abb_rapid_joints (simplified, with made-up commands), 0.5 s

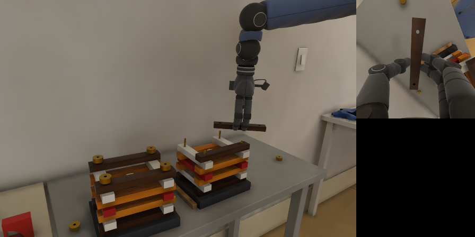R joints 119 60 -122 116 -78 8 19, 662 -420 165, 1 -1 -100, -56 83 -1, 20, tips 0 -22 176, 15 21 178, -15 21 178. Torso joints 631. Base. Camera 261 379 456, 63 -72 -31, -75 -66 2
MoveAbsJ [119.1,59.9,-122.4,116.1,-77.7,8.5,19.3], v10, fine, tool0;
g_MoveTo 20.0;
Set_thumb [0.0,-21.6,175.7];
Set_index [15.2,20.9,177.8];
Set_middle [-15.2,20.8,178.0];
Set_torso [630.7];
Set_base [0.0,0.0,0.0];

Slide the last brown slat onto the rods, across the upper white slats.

MoveAbsJ [121.2,47.3,-122.8,115.1,-73.2,13.9,4.0], v300, fine, tool0;
g_MoveTo 5.6;
Set_thumb [0.0,-1.7,167.6];
Set_index [15.2,3.9,171.7];
Set_middle [-15.2,3.8,172.0];
